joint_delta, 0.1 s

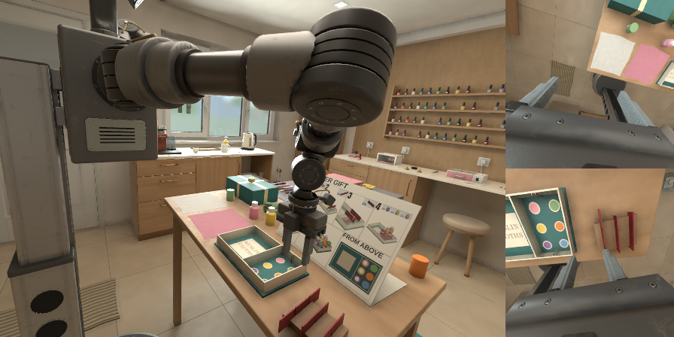R joints 96 71 -119 118 -68 -9 131, 375 -458 148, 0 0 -100, 8 -100 0, 48. L joints -19 138 24 113 -67 40 139, 428 428 468, 0 0 -100, 0 -100 0, 110. Torso joints 856. Base. Camera -28 -772 466, 60 76 -22, 79 -60 8

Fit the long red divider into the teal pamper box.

R451511491442554484428482 L500500500499500500499500 B500500500
